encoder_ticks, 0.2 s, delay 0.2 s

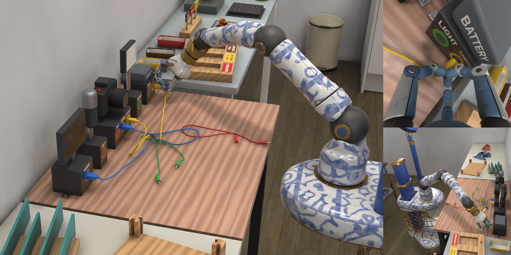R joints 20 51 -22 65 51 42 6, 710 -317 43, 60 -4 -80, 30 -92 27, 0, tips 0 -9 133, 5 3 130, -7 5 134. Torso joints 409. Base. Camera 134 1695 989, 20 -86 -47, -97 -24 3
2277,2626,1802,2786,2628,2525,2116,0,0,-9,133,5,3,130,-7,5,134,409,0,0,2048

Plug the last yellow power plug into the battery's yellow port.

2275,2648,1798,2749,2624,2533,2136,6,0,6,122,-11,-6,116,13,-7,114,409,0,0,2048
